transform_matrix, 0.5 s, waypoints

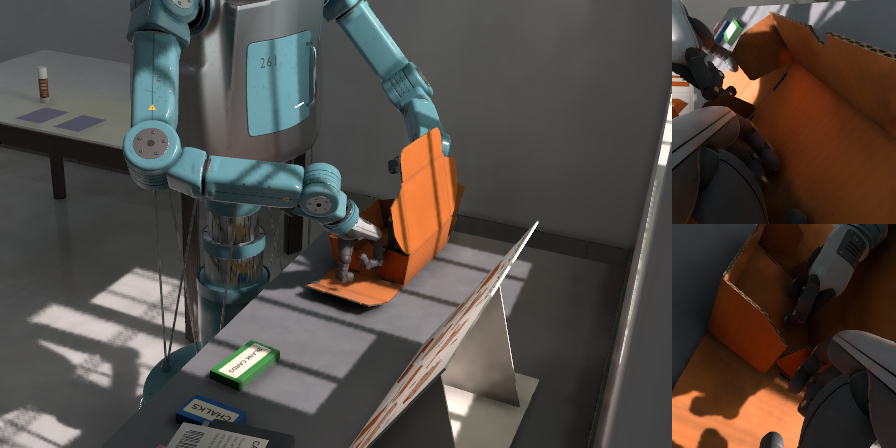R 468 -168 26, 13 -3 -99, 18 98 -1, 25, tips 17 19 106, 16 75 107, 6 43 74. L 453 12 0, 14 4 -99, -13 99 3, 26, tips 16 -18 106, 16 -75 107, 7 -44 74. Base. Camera 1202 -1305 763, -52 74 -42, 80 59 5
right matrix: -0.975 0.181 0.130 0.468 0.178 0.983 -0.035 -0.168 -0.134 -0.011 -0.991 0.026; gripper: 0.025; thumb: 0.017 0.019 0.106; index: 0.016 0.075 0.107; middle: 0.006 0.043 0.074
left matrix: -0.982 -0.134 0.137 0.453 -0.129 0.991 0.044 0.012 -0.141 0.025 -0.990 0.000; gripper: 0.026; thumb: 0.016 -0.018 0.106; index: 0.016 -0.075 0.107; middle: 0.007 -0.044 0.074
base: 0.000 0.000 0.000

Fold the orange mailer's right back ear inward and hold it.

right matrix: -0.976 0.153 0.156 0.476 0.177 0.972 0.154 -0.129 -0.128 0.178 -0.976 0.015; gripper: 0.026; index: 0.016 0.075 0.108
left matrix: -0.982 -0.138 0.126 0.452 -0.130 0.989 0.070 0.013 -0.135 0.053 -0.990 -0.011; gripper: 0.034; index: 0.014 -0.090 0.112; middle: 0.006 -0.044 0.075
base: 0.000 -0.001 0.000
